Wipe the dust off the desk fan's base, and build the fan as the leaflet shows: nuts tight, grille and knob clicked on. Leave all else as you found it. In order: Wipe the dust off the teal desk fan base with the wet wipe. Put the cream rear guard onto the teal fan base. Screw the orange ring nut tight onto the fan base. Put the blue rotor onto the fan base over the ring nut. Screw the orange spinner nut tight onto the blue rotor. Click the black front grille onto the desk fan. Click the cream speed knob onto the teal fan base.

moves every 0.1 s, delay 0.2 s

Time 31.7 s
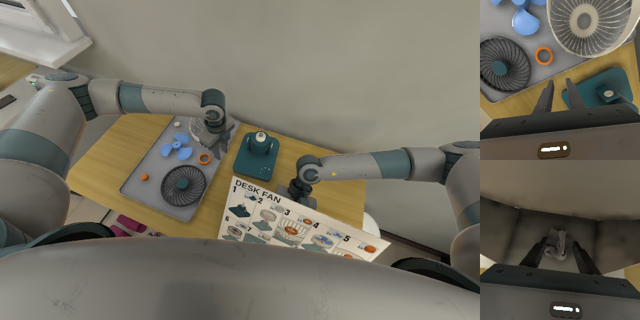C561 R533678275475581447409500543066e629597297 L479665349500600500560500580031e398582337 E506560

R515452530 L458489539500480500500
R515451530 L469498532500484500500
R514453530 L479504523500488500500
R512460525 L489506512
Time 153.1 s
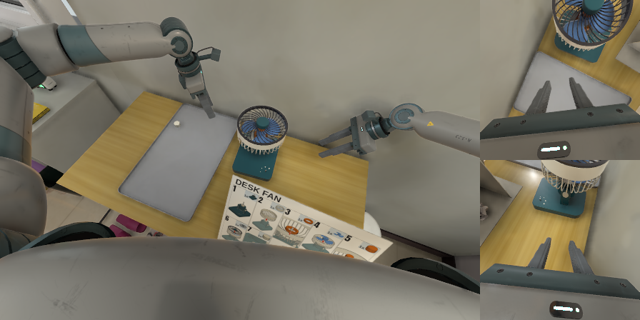C561 R579656348442580513520500598046e657572270 L470634377519598504524500403044e385557335 E506560

L440532520502482495500
L441533521503481496500
L442534521503481496500
L444536521503481496497
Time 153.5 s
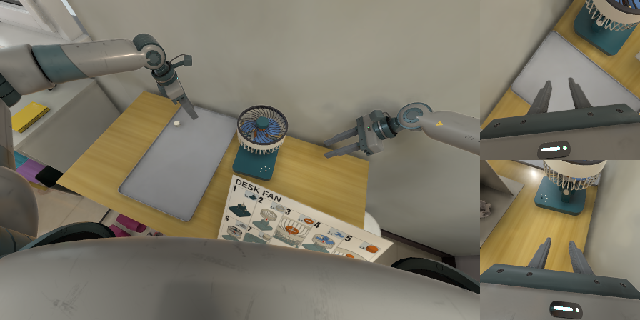C561 R583655347442580512520500598046e658570267 L451644384523597510543499410044e372561325 E506560

L446539522503481496500
L449542522504482496500e491518487
L456545521504483497500
L465544520504484497500
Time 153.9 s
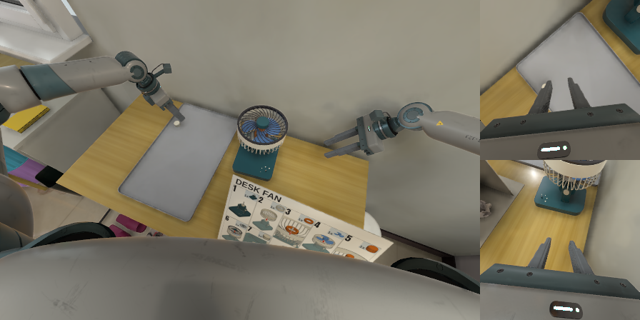C561 R583655347442580512520500598046e658570267 L434656391524595518561499421041e365567317 E506560

L477538516503487498500
L488529512503490499500
L495517507
L498508502501497500500
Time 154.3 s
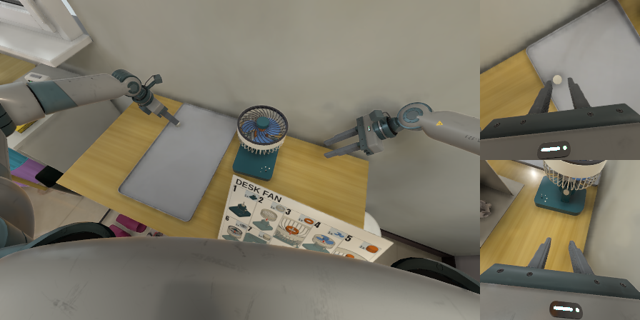C561 R583655347442580512520500598046e658570267 L423670398524594525574499432041e364573314 E506560

hold
L500500499
hold
hold
hold
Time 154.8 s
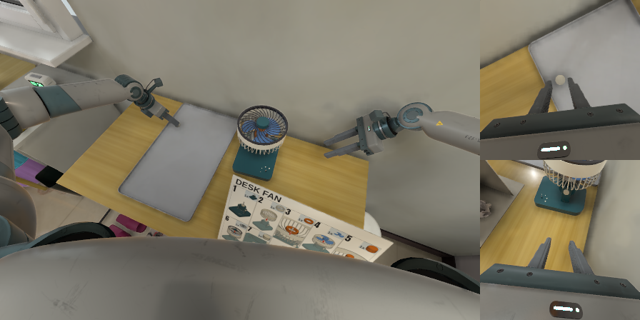C561 R583655347442580512520500598046e658570267 L422674399523593527576500435041e365576315 E506560

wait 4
L500498498
hold
hold
hold
L501503499
L503508500
L504513502
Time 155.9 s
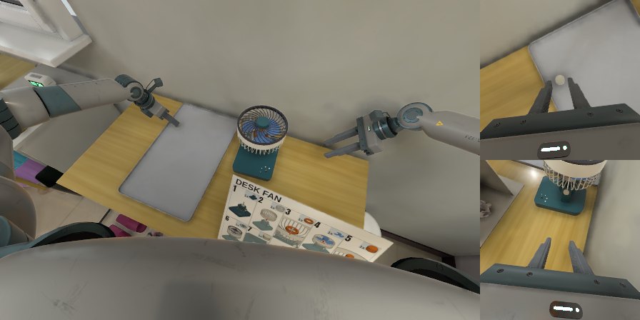C561 R583655347442580512520500598046e658570267 L422673399523593527576500435041e364576314 E506560

L504514503
L504514504
L504512503
hold
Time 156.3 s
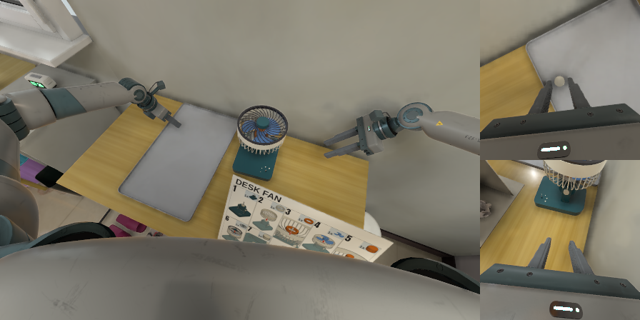C561 R583655347442580512520500598046e658570267 L423677400523593527576500435041e366578315 E506560

L501504500
hold
hold
hold
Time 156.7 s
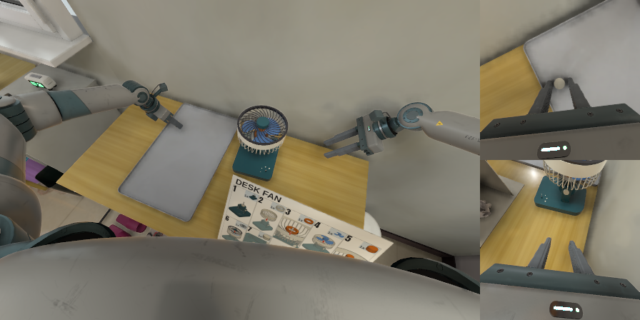C561 R583655347442580512520500598046e658570267 L424680400523593527576500435041e368580316 E506560

L500499499500500500460
hold
hold
hold
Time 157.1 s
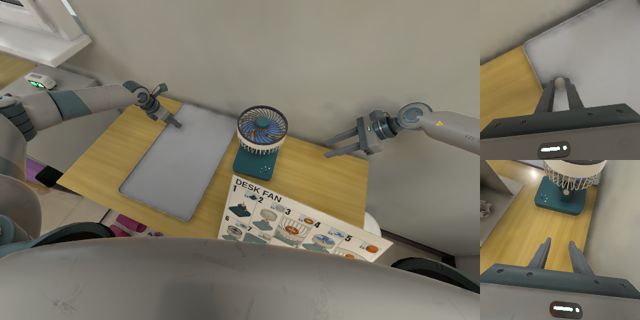C561 R583655347442580512520500598046e658570267 L424680400523593527576500435027e368580317 E506560

L500497499
L501491498500499500500
L504482496500498500500
L514472488500495500500e495484501
L526466480499490500500e495483501
L537461472498486500500e497482503
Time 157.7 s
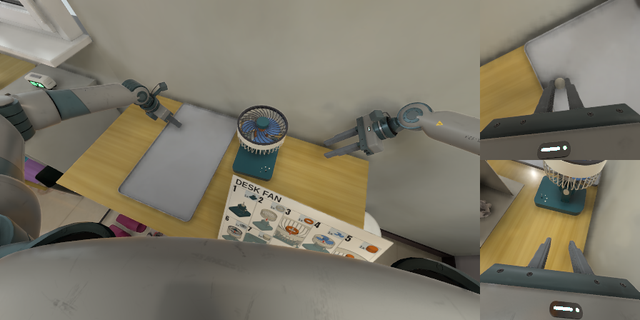C561 R583655347442580512520500598046e658570267 L424678400523593527577500436027e367579316 E506560

L543460466498484501500e501487505
L547458464498483501500e505490508
L548458463498482500500e510492512
L548458463498482500500e516493517
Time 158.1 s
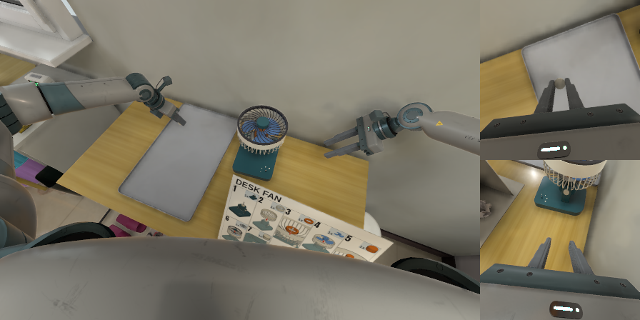C561 R583655347442580512520500598046e658570267 L434667393519594529584499446027e366573316 E506560

L548458463498482500500e521493521
L548457463498482500500e525492524
L548458462497482500500e532492528
L548458462497482500500e536492530
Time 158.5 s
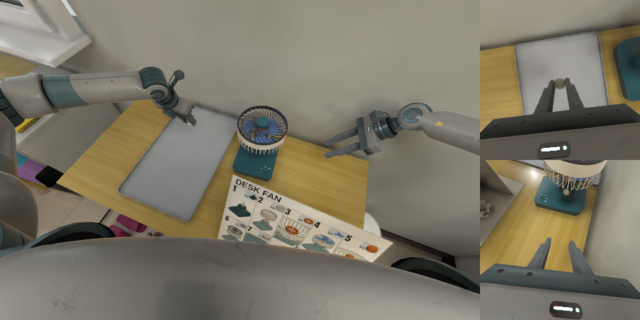C561 R583655347442580512520500598046e658570267 L450654381512595530593499464027e369571320 E506560

L548458462497482501500e542490533
L548459462498482501500e547490534
L549460462498482501500e555489535
L551464462498481500500e561490534
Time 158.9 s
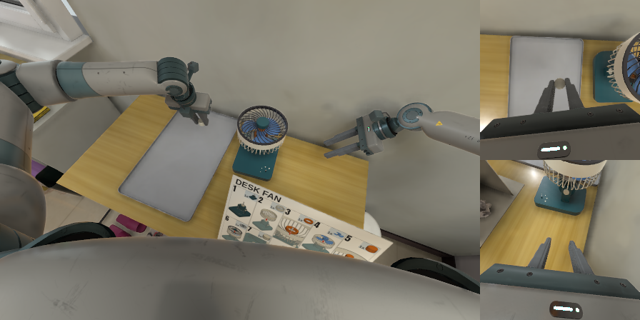C561 R583656347442580512520500598046e658571267 L465640369506595529599499484027e379568329 E506560

L553469462498482500500e568493532
L557475462498482500500e574495530
L559481461499483500500e578487528
Re499500504 L561486462499483500500e583479523
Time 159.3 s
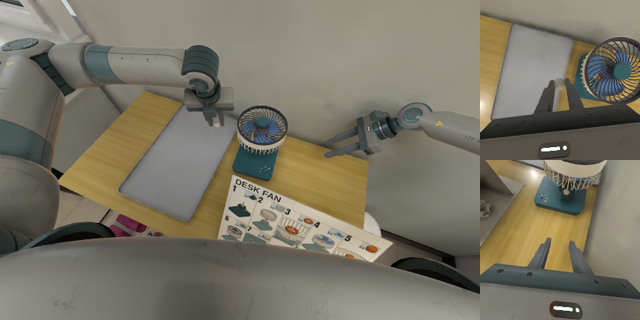C561 R583656347442580512520500598046e658570267 L482628357499596528600499504027e397565340 E506560

L562489462499483500500e585468519
L563492463499484500500e584471513
L563495463499484499500e585469506
L562502464500484499500e583481500
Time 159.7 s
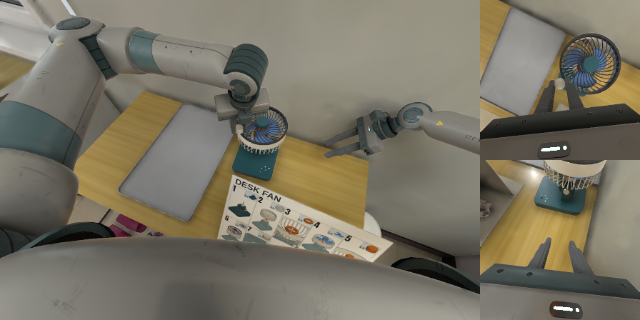C561 R583655347442580512520500598046e658570267 L502623345494596526597500523027e424558348 E506560

L558511466501485500500
L547529472502488501500
L535544480504491501500
L520557490505495501500
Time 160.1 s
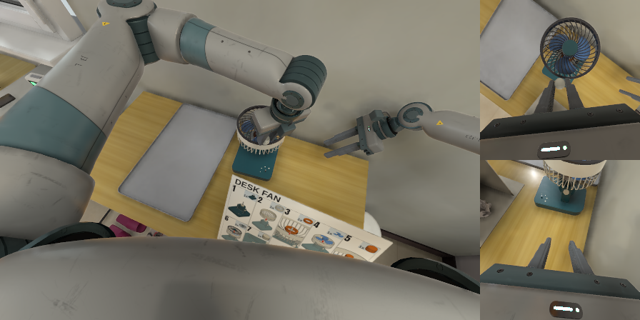C561 R582655347442580512520500598046e657570267 L522623334489596525592500540027e451551349 E506560

L509563496505498501500
L501563501505499501500e513538492
L495559504504500501500e506534493
L491552507503500501500e496533495
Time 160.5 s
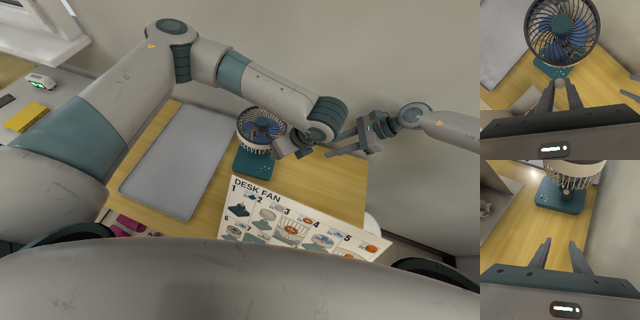C561 R582655347442580512520500598046e657570268 L531640329484595528588501547027e465562346 E506560

L487545509e488533496
L486536509e485528497
L486527508
L490516505
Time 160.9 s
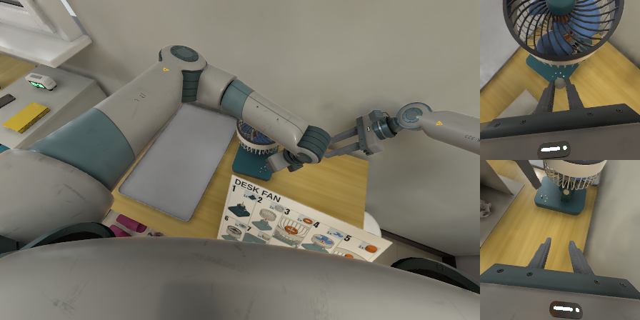C561 R582655347442580512520500598046e657570268 L529658332483594531588500548027e465573344 E506560

hold
hold
hold
R499499499 L499500499
